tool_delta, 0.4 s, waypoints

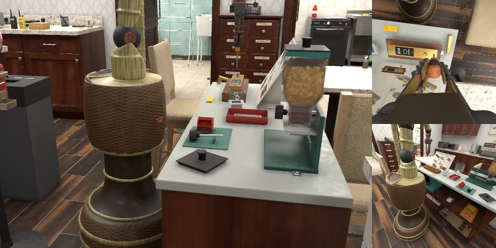R 265 220 1959, 1 100 0, 4 0 100, 31. Base. Camera 1241, 0 33 94, 100 0 0

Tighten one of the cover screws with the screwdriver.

R494500505500500500469 B500500500
